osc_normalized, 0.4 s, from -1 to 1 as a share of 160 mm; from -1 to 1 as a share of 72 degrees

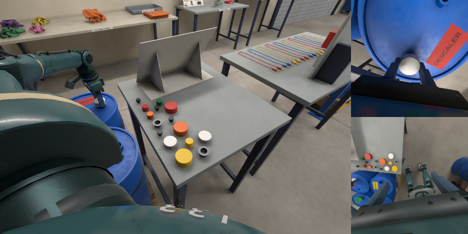R 413 46 478, 0 0 -100, 0 -100 0, 110. L 313 704 29, 0 0 -100, 13 99 0, 49. Base. Head 40 44. Camera 92 53 493, 55 46 -69, 64 -77 0

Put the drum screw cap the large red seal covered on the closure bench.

[0.000, 0.000, 0.000, 0.000, 0.000, 0.000, -1.00, -0.001, -0.002, 0.000, 0.001, 0.001, -0.015, -0.14, 0.000, 0.000, 0.000, 0.000, 0.000]
